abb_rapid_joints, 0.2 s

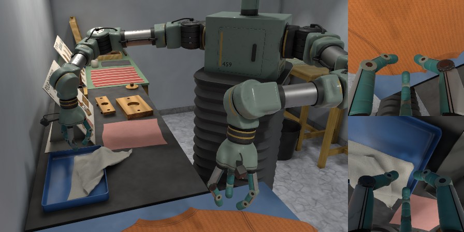R joints 86 65 -104 85 -114 86 -38, 485 -466 70, -1 2 -100, -84 -54 -1, 34, tips 0 -25 147, 22 12 147, -22 13 146. L joints 89 29 -94 87 -127 94 -9, 592 142 141, 17 -3 -99, 76 -64 15, 36, tips 0 26 147, 23 -13 147, -23 -13 147. Torso joints 366. Base. Camera 1129 288 607, -80 -43 -42, -47 88 -1
T_ROB_R: MoveAbsJ [86.2,64.7,-103.7,84.8,-113.9,86.0,-37.9], vmax, fine, tool0;
T_ROB_R: g_MoveTo 34.5;
T_ROB_R: Set_thumb [0.0,-25.2,146.7];
T_ROB_R: Set_index [21.7,12.4,146.5];
T_ROB_R: Set_middle [-22.0,12.8,146.4];
T_ROB_L: MoveAbsJ [88.8,29.1,-94.4,86.9,-126.7,93.6,-8.8], vmax, fine, tool0;
T_ROB_L: g_MoveTo 36.5;
T_ROB_L: Set_thumb [0.0,26.2,146.8];
T_ROB_L: Set_index [22.7,-13.2,146.9];
T_ROB_L: Set_middle [-22.6,-13.4,146.7];
Set_torso [366.5];
Set_base [0.0,0.0,0.0];

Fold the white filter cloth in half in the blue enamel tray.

T_ROB_R: MoveAbsJ [83.4,63.8,-103.7,82.0,-112.7,82.5,-43.0], vmax, fine, tool0;
T_ROB_R: g_MoveTo 34.2;
T_ROB_R: Set_thumb [0.0,-25.3,146.7];
T_ROB_R: Set_index [21.3,12.8,146.5];
T_ROB_R: Set_middle [-22.1,12.8,146.3];
T_ROB_L: g_MoveTo 36.3;
T_ROB_L: Set_thumb [0.0,26.7,146.9];
T_ROB_L: Set_index [22.5,-13.1,147.0];
T_ROB_L: Set_middle [-22.3,-13.4,146.7];
